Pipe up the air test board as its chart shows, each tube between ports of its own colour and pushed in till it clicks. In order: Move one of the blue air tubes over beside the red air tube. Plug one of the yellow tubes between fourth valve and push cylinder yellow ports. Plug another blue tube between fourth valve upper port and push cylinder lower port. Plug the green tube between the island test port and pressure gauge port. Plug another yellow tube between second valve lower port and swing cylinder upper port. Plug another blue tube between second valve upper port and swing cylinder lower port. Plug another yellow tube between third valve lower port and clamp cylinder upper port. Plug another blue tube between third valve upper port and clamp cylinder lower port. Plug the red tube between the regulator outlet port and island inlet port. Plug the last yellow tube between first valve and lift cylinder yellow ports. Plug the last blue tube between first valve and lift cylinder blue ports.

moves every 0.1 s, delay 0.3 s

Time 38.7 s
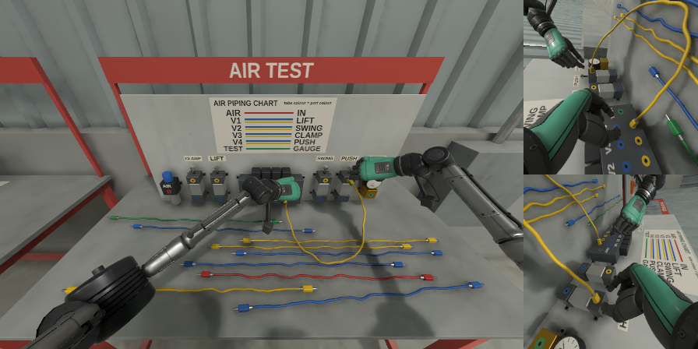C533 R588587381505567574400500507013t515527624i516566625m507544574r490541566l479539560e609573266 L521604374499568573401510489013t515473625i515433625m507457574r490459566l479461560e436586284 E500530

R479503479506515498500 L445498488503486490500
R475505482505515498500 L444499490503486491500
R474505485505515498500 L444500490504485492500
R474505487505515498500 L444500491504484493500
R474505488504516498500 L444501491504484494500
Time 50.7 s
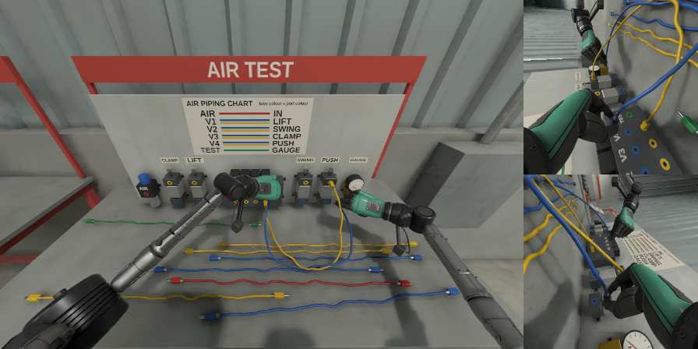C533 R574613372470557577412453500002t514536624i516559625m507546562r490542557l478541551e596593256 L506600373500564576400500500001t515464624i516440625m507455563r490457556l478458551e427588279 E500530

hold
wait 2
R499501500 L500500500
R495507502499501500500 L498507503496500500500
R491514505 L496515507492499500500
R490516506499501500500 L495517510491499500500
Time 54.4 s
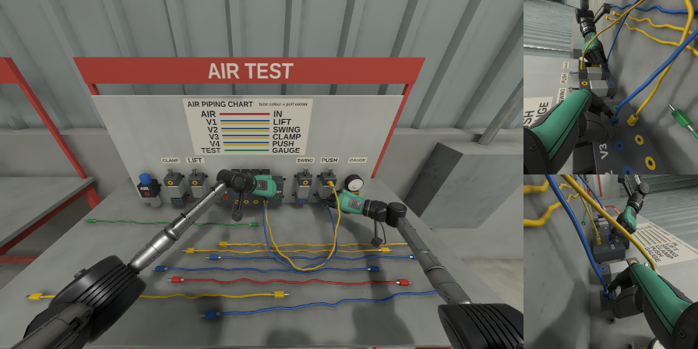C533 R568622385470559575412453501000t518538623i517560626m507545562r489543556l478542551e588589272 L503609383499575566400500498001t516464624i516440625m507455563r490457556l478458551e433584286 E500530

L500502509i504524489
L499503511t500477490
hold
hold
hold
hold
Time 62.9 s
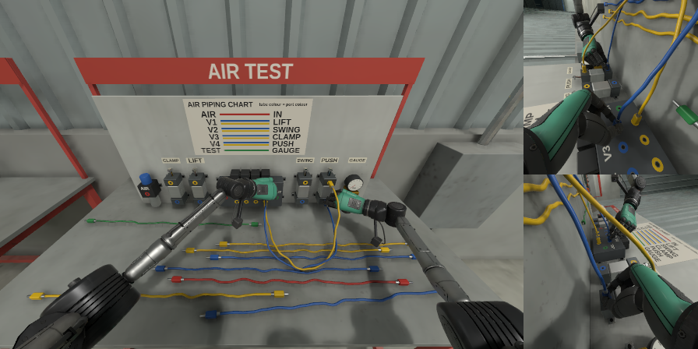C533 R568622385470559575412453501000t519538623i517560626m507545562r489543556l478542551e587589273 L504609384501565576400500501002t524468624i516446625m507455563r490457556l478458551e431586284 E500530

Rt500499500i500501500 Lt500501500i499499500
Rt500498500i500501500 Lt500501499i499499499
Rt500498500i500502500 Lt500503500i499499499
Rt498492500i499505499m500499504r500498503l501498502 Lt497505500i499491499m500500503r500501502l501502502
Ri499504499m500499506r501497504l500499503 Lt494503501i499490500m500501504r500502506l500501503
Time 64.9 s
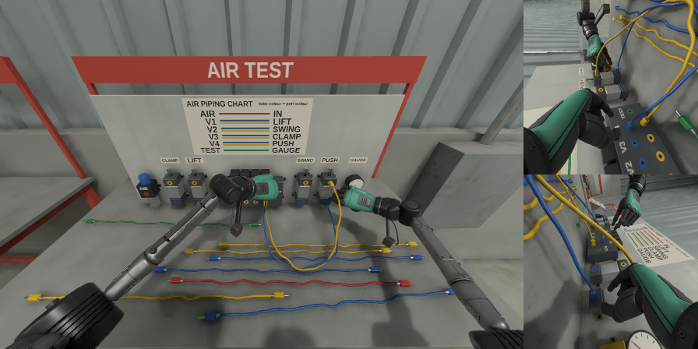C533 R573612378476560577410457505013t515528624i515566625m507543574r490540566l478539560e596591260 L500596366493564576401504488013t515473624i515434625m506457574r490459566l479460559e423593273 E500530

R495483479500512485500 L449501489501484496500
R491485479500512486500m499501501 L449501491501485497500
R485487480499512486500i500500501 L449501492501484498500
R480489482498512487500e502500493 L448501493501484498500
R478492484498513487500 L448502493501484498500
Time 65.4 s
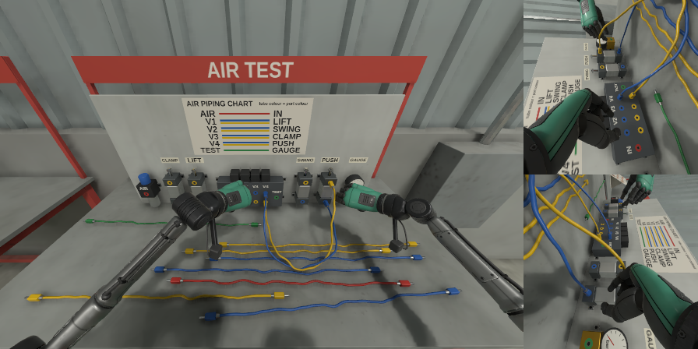C533 R574604369505562578405479523012t515528624i515566625m507543574r490540566l478539560e608587247 L478596358479564574407511464013t515473624i515434625m506457574r490459566l479460559e413597260 E500530

R477494486498515488500 L448502494500484499500e489501475
R476495488498517489500 L449502495500484500500
R476496490499518491500 L449502495500484500500
R475497491500519494500i499502500 L449502495500484501500
R474498491500520496500i500501499 L449501495500484501500
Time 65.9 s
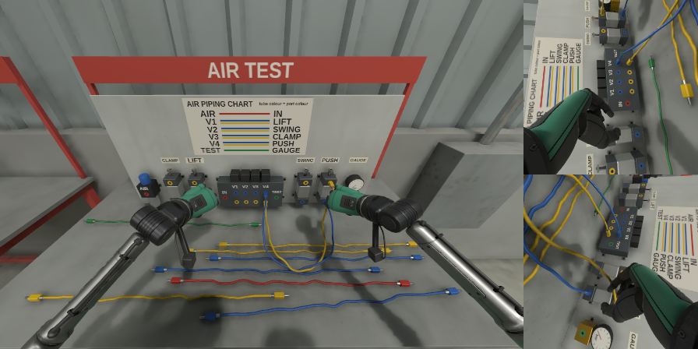C533 R564600360537560571411501545012t515528624i515565626m506544574r490540566l478539560e607588244 L451596355462564567421515441013t515473624i515434625m506457574r490459566l479460559e404597246 E500530

R474499492501520499500 L449501495499484501500
R474499492502519501500 L449501495499484501500
R475499492503519502500 L449501496498484502500
R475500492503519503500 L449501496498484502500
R474500493504519504500 L449502496497484502500
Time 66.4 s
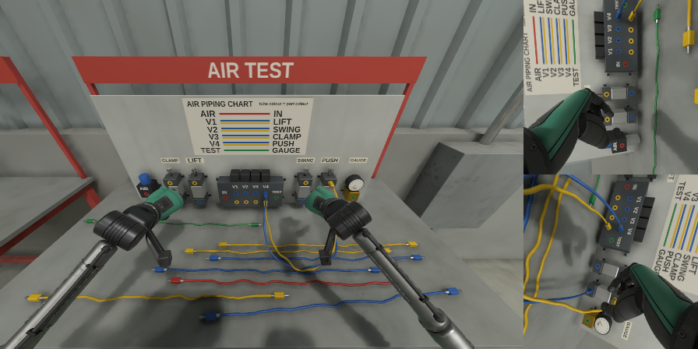C533 R552599354562557554431506572013t515528624i515566625m506544575r490540566l478539560e589600251 L424597351445564554441515421013t515473624i515434625m506457574r490459566l479460559e400596237 E500530

R474499493503519504500e465503514 L449502496497484502500
R475499493502519503500e471497520 L450500496497485502500
R476499494501519503500e470495520 L450500496496485501500
R476500494500519503500 L450501496496485501500
R476500494499518503500 L451501497496485501500
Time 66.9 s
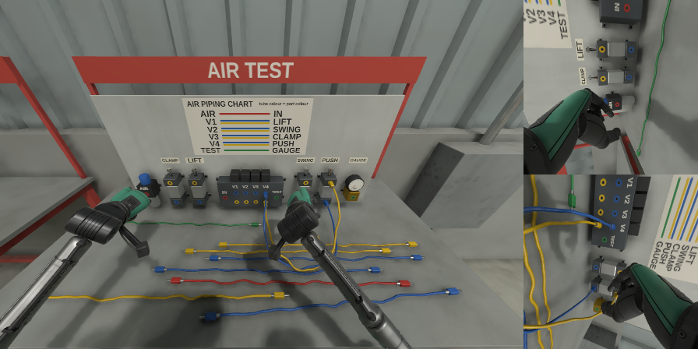C533 R538598349574559531463498593013t515528624i515566625m506544575r490540566l478539560e566605259 L394598348430564531467509406013t515473624i515434625m506457574r490459566l479460559e397594234 E500530

R477499494498517503500e465490516 L453501497496486501500
R480499495498515502500e474488517 L459500497496488501500
R485499496498512502500e482488515 L467500497497491501500
R490500498499508501500e488492510 L479499498498494501500
R496499499499504501500e494496505 L491499499
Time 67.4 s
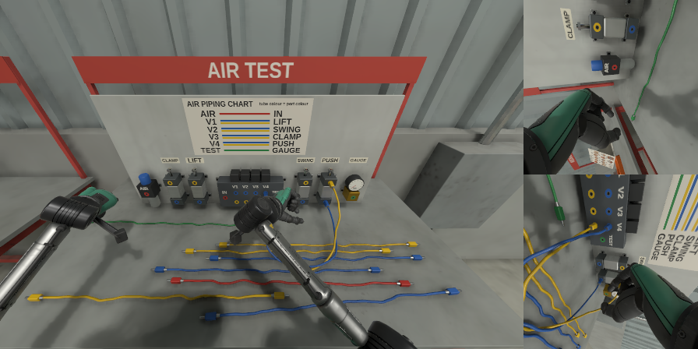C533 R527598345577563508491498600013t515528624i515566625m506544575r490540566l478539560e551602266 L370598346424565509490503401013t515473624i515434625m506457574r490459566l479460559e395592238 E500530

hold
hold
hold
hold
hold
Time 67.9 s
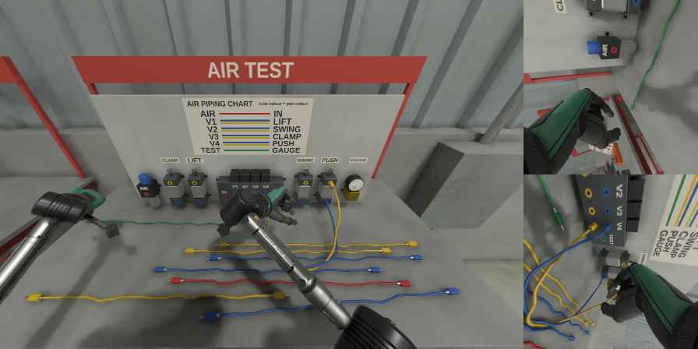C533 R523598344576564499502500600013t515528624i515566625m506544575r490540566l478539560e546598270 L363598345423564502497500400013t515473624i515434625m506457574r490459566l479460559e394590240 E500530

B500507500
B500518500
B500529499
B500538499
B500544500
B500545500
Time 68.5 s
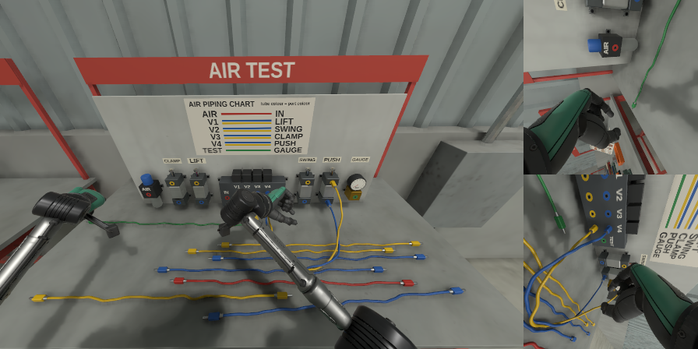C533 R523598344576565499501500600013t515528624i515566625m506544575r490540566l478539560e545598270 L362597345423564502497500400013t515473624i515434625m506457574r490459566l479460559e393590240 E500530

B501541499
B501534499
B500524500
B500512500
hold
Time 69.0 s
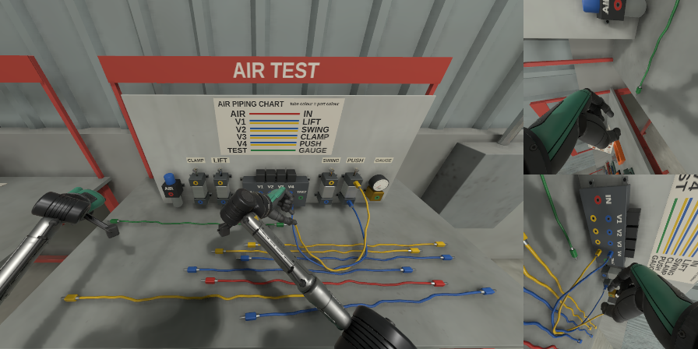C533 R523598344577564499501500600013t515528624i515566625m506544575r490540566l478539560e547598270 L363599345423564502497500400013t515473624i515434625m506457574r490459566l479460559e395590240 E500530

hold
hold
hold
hold
R499503510e502495508 L499503512
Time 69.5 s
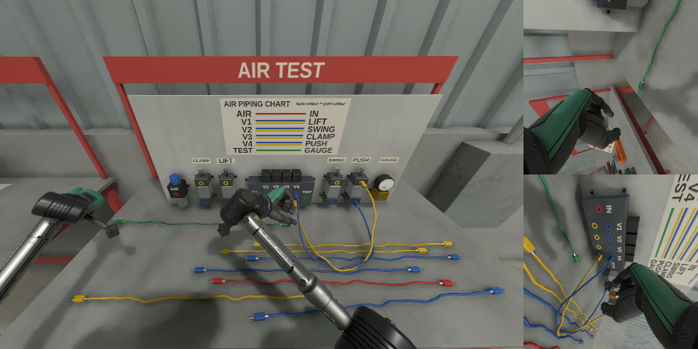C533 R523598344576565499501500600013t515528624i515566625m506544575r490540566l478539560e545598270 L362598345423564502497500400013t515473624i515434625m506457574r490459566l479460559e393590240 E500530

R500507522e504488516 L500506526
R500511534e504482523 L500510539
R499514540e503478525 L499513546
R499518539e502477524 L498518547
R499521535e500478520 L499521543
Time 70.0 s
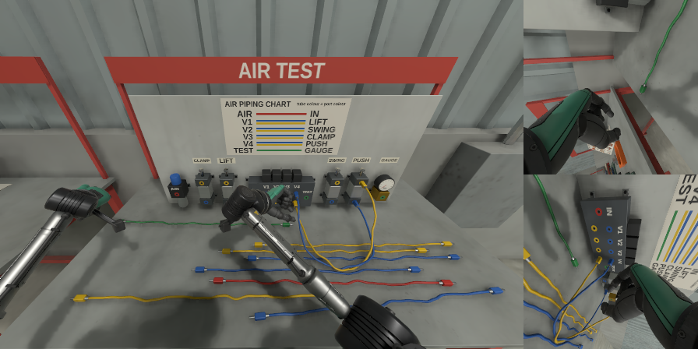C533 R522601352577564499501500600013t515528624i515566625m506544575r490540566l478539560e547594276 L362601354423564502498500400013t515473624i515434625m506457574r490459566l479460559e396590248 E500530

R499524523e501485513 L500525530
R500525511e503493507 L501526516
R501521503501499500500e504498502 L501523505
R500514500e503500501 L500516501
R499507499 L500509499
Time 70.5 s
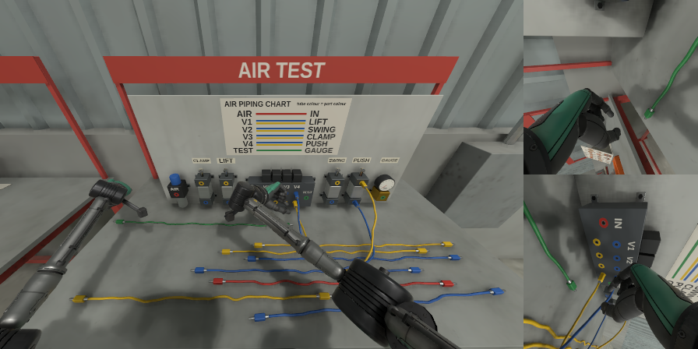C533 R522611366577564498502501600013t515528624i515566625m506544575r490540566l478539560e547585284 L362611372423564501498499400013t515473624i515434625m506457574r490459566l479460559e403588263 E500530

L500503499500500499500
L500499500
L500499500500500500500
hold
hold
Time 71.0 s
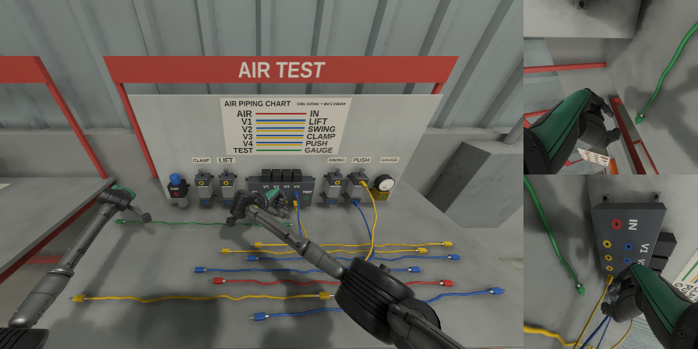C533 R522616367577564500501500600013t515528624i515566625m506544575r490540566l478539560e548584285 L362617372424565502498500400013t515473624i515434625m506457574r490459566l479460559e405589264 E500530

R499513500500501500500e499496502 L499513500
R498527500500502500500e497494504 L499526500
R499533501e495493505 L499532500
R499532501500501500500t500503500i500499500e495494504 L499530500t500498500i500501500
R500524500500501501500t500505500i500497500e495496502 L500523500t500496500i500504500
R501517499t500505500e497498501 L501516499
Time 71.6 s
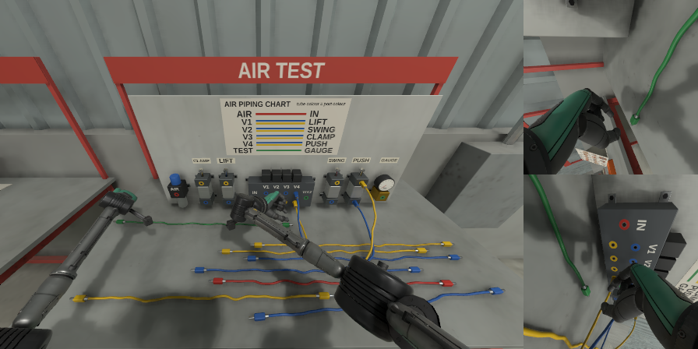C533 R521622367577564498502500600013t515528624i515566625m506544575r490540566l478539560e547583286 L361622373424565502498500400013t515473624i515434625m506457574r490459566l479460559e406590264 E500530

R501507500t500505500i500497500e499498501 L500507499t500496500i500504500
R500502500t500504500i500497500e501497502 L500503499500499500500i500504500
Rt500504500i500496500 L500500500t500497500i500504500
R500500500t500505500i500496500 Lt500496500i500505500
Rt500503499i500498499 Li501505500
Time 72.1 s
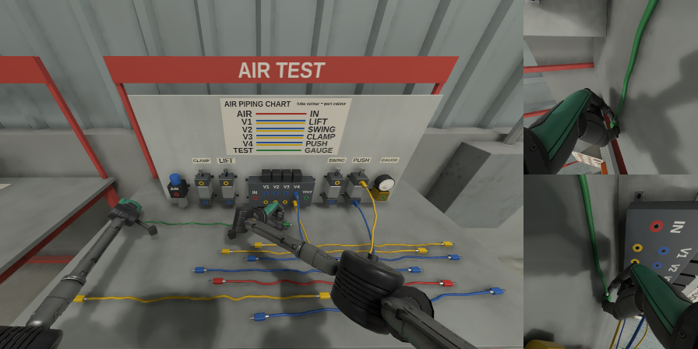C533 R521633367577564497504500600005t515534624i516563625m506544575r490540566l478539560e545581287 L361633373424564502498500400007t515468624i515437625m506457574r490459566l479460559e408591265 E500530

Rt501510496i501491497m501499498r500500498l501500498 Lt501500500i500502500
R500498500t502517493i503484494m501500497r500500497 L500499499t501493498i502508497m500500499r500500499l500500499
R499488500t502519492i503482493l501500497e505495504 L501489499t502485495i503515494m500500497r500500497l500500497
R498476500499499500500t502518493i503482493m500500497r500500497e510489509 L502476500500501500500t502483494i503516493
R497462500494496501500m500500497r500500497l501500497e515485511 L504461500500506501500t501489497i501509497m500500497r500500497l501500497
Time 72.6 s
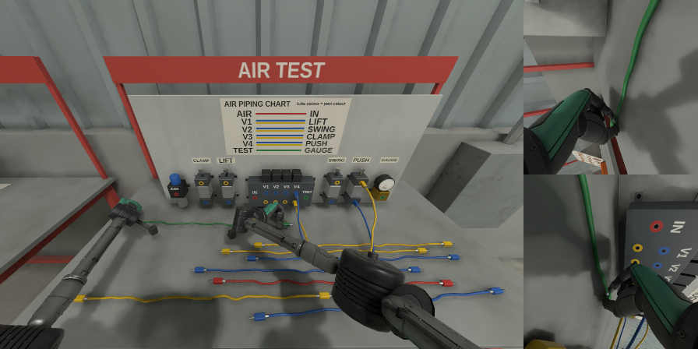C533 R521633367577564497503500600001t515537624i516561625m506544574r490540565l479539559e545581288 L361633373424564501498500400004t515467625i515440626m506457574r490459566l479460559e408591265 E500530

R497452499488493503500m500500497e518483512 L506452498499511501500t500492498i500507498m500500497r500500497l501499498
R499446498485491504500m500500497r500500497l500501498 L512447495498513502500t501491497i501508497m500500497l501499498
R503447496484490503500m500500497l500500498 L518447493497514502500t501489496i502511496m500500497r500500497l500500498
R510452494484489502500 L529453490497515502500t501487495i502513495m500500497l500500498
R517460492484489502500m500500497r500501498l500501498 L537460488498515502500t501486495i502515495m500500497r500499497l500500498
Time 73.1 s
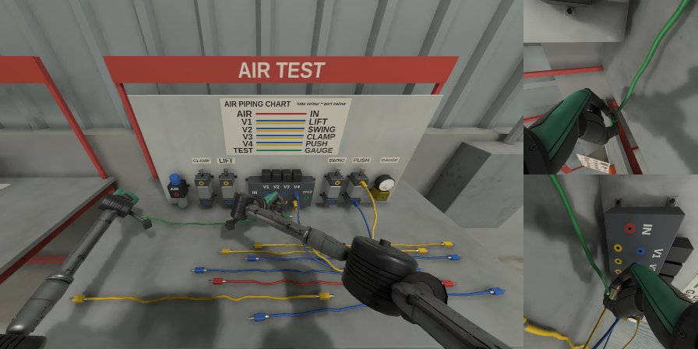C533 R520619367576565497498508600000t515537624i516561625m507544569r490540561l479539555e551575292 L363619372423564507490499400002t515466624i516441625m506456570r490460562l479460556e403590261 E500530

R523468489484488502500 L545469485498515502500t502484495i503517494m500500497l500499498
R526474488485488501500m500500497r500501498 L549475483498515502500t502482494i503518493m500500497r499499498
R527481488486487500500 L552480483497515502500r499499498l500499499
R527485488487486500500i503481493m500501498r500501499l500501499 L553483485497515502500i502518492m500499498l500499499
R527487489489484501500 L555487486497515501500r500499499
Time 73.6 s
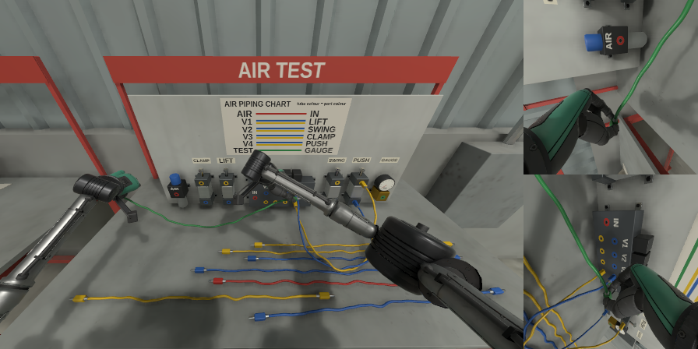C533 R527595363574567494474536590000t515538624i516561625m507544565r490541558l479540552e566568295 L382595367425561527462494408001t515465624i517442625m506456565r490459558l479459552e394586252 E500530

R527488490492483501500 L555489487498515501500
R527490490495483502500r499502499e537497487 L555490488498515502500
R527491490499482503500 L556490489498515502500
R527492490502482505500 L556491489498515501500
R526493490505483506500 L556492490497515501500
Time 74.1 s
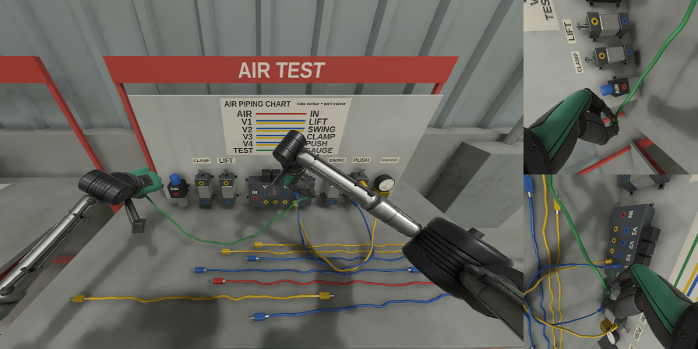C533 R540588358574567501453550573000t515538624i515561625m507545562r490542556l478541551e579567292 L407588360432560542441489420002t515465624i516442625m506455563r490458556l478458551e393586251 E500530

R526494491506484507500 L556493491497515502500
R526494491507485508500 L556493491498515502500t502485495i503515495r500499500
R527494491508485508500 L555494491498515502500t501491497i501509497r500499499
R527495491508485509500 L555494491498515502500t501493498i501507498
R526496492508485509500 L555494491498515501500e524505521
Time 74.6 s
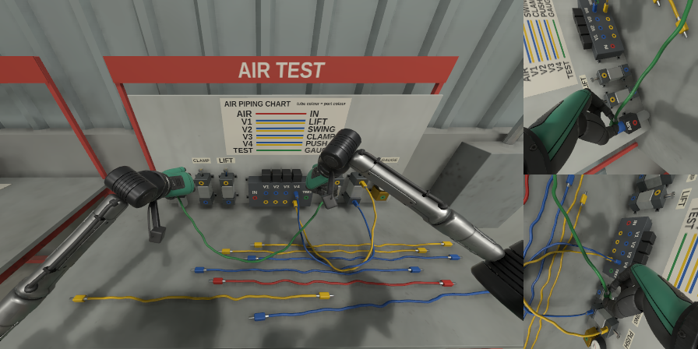C533 R553584354564572528429542556000t515538624i515561625m507545562r490543556l478542551e600567279 L437584356443559557423484439002t515465624i516442625m506455563r490458556l478458551e398587258 E500530

R526496493508485509500 L556494492498515501500e527504521
R526496493508484508500 L556495492498515502500
R527495492507484508500 L555494492498515502500
R527497492507484508500 L555495492498515502500t501490497i501510496
R526497493507483509500 L554494493498515501500t501491497i501509497
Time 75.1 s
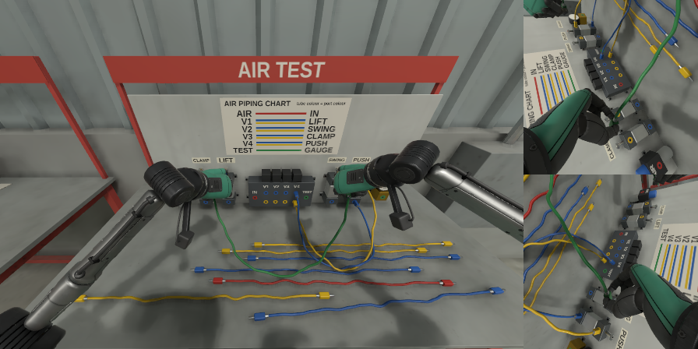C533 R567581350539573556409520536000t515537624i516561625m507545562r490543556l478542551e623558251 L470581351459560569409478465003t515465624i516441625m506455563r490457555l478458551e412589271 E500530

R525497495507484508500 L551495493498514501500t501492498i501508498
R525496497506487507500 L547496493498513501500t501490497i502510497
R521497497505489505500 L538497495498511501500t501489497i502512496
R516497498504492504500 L528497496499508501500t501487496i502515495
R509498499502495503500 L515498498500505500500t502485495i503516494
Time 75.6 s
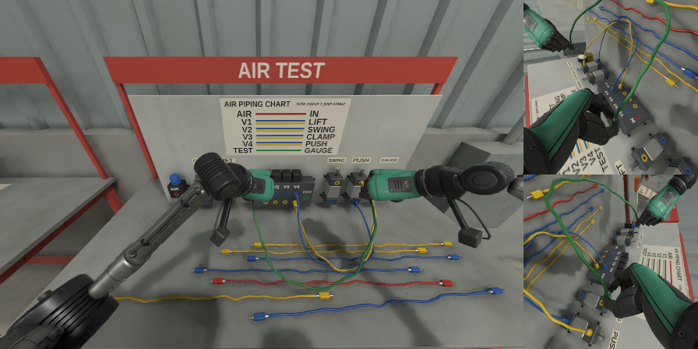C533 R578579347513568572401506512000t515537624i516561625m507545562r490543556l478542551e628538235 L496579348474561575404474488002t515465624i516441625m506455563r490457555l478458551e424587280 E500530

L505499499t501491497i502510496
Lt501493498i501508497
hold
hold
B499495500
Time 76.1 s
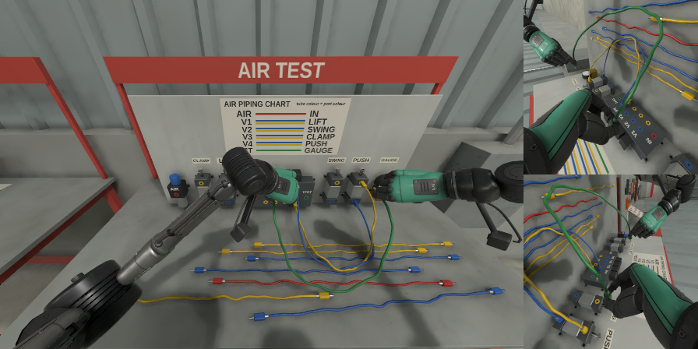C533 R584578346500564577400500500000t515537624i516561625m507545562r490543556l478542551e628532232 L509578346483562577404473500002t516465624i516441625m506455563r490457555l478458551e431585284 E500530

Rt501517494 B498486500
B497475500
B497467500
B496460500
B495456500
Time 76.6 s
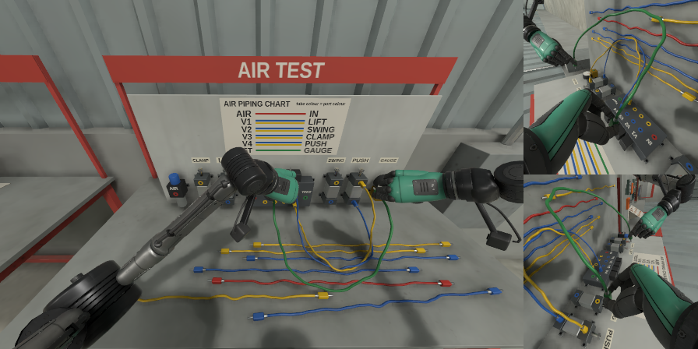C533 R585577346500565576400500500001t515537624i516561625m507545562r490543556l478542551e630532231 L509578346483562577404473500002t516466624i516441625m506455563r490457555l478458551e433585284 E500530

B494454500
B495456500
B495459500
B496464500
B497472500
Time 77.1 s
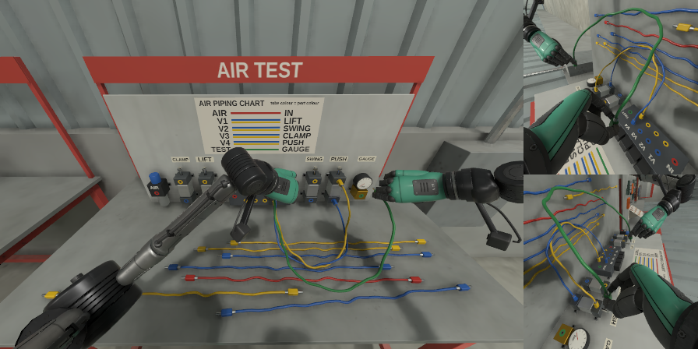C533 R584578346500565576400500500001t514537624i516560625m507545562r490543556l478542551e630532231 L509578346483562577404473500002t516466624i516441625m506455563r490457555l478458551e433585284 E500530

B498482500
hold
hold
hold
hold
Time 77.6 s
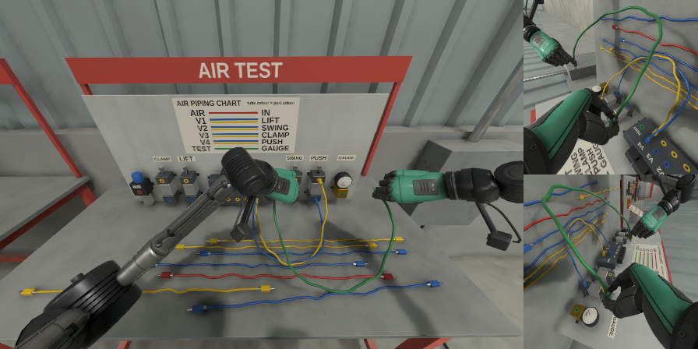C533 R584578346499564576400499500001t514537624i516560625m507545562r490543556l478542551e627532232 L508578346482562577404472500002t516466624i516441625m506455563r490457555l478458551e430585284 E500530

R502500500
hold
hold
hold
hold
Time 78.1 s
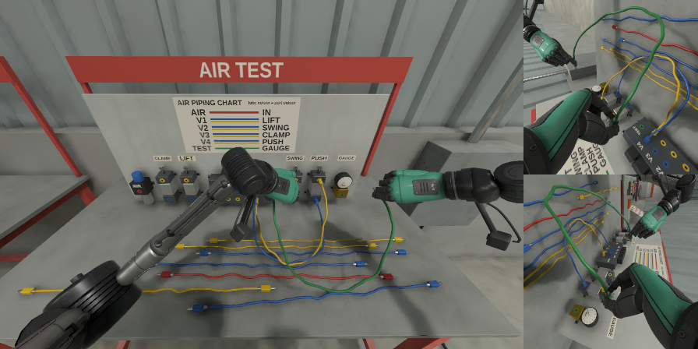C533 R584578346500564576400500500001t514537624i516560625m507545562r490543556l478542551e629532232 L509578346483562577404473500003t516466624i516441625m506455563r490457555l478458551e432585284 E500530

hold
Rt503517494
R501501504 L501501504
R501504511 L501504511t499492498
R501509521 L501509521
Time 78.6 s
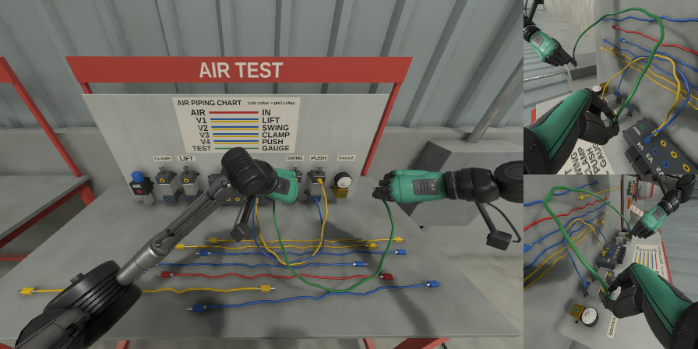C533 R584578346500564576400500500001t514537624i516560625m507545562r490543556l478542551e629532232 L509578346483562577404473500003t516466624i516441625m506455563r490457555l478458551e432585284 E500530

R502514532 L502514532
R503519538 L503520538t501491497
R503526539 L503527539t501489496i502511496
R501532536 L501533536t501487496i502513496
R499536531e482528528 L501537531t502486495i503515495e500496503
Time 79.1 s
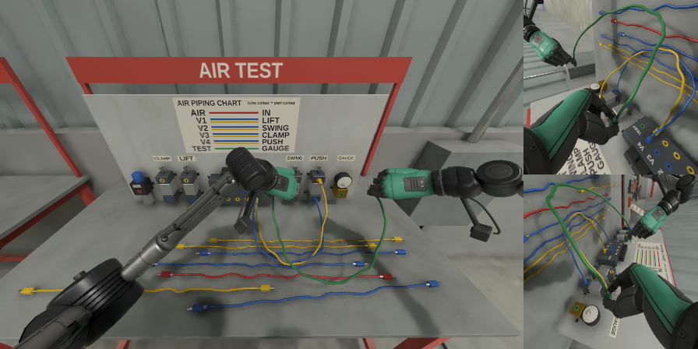C533 R585581355500565576400500500001t515537624i516560625m507545562r490543556l478542551e628546239 L509581355483562577404473500003t515466624i516441625m506455563r490457555l478458551e433584285 E500530

R499535526e483521523 L500537526t502484494i503517494e499496503
R500531521502501499500 L499533521t502482493i503519492
R501525516 L500527515
R501519511 L500519510
R501511507 L500511506
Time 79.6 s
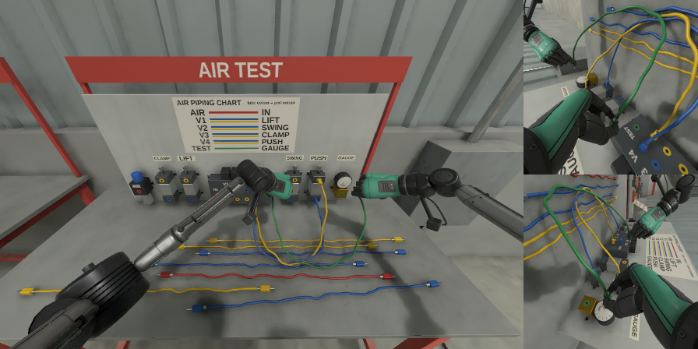C533 R586598372499565576400499500001t515537624i516560625m507545562r490543556l478542551e618565255 L510598372482562576404472500002t515465624i517441625m506455563r490457555l478458551e435582286 E500530

R500504503500500500500 L500505502t501488496i502513495
L500501500t501493498i501507498
L500500500500500501500
L500499500
L500499500500500500500
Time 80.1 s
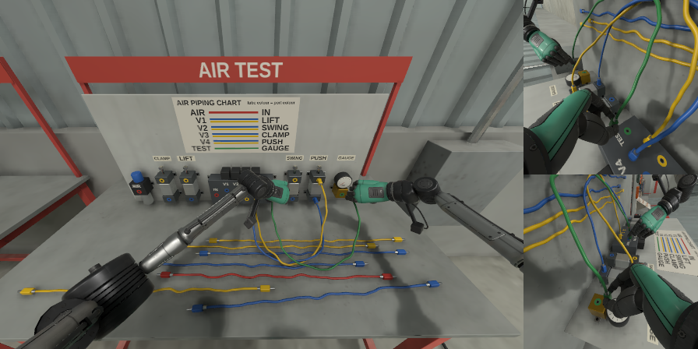C533 R586607378500564577400500500001t515537624i516560625m507545562r490543556l478542551e614570260 L510607378483562577404473500002t515465624i516442625m506455563r490457555l478458551e437583286 E500530

hold
hold
hold
hold
R499508503499499500500 L496507502495499500500
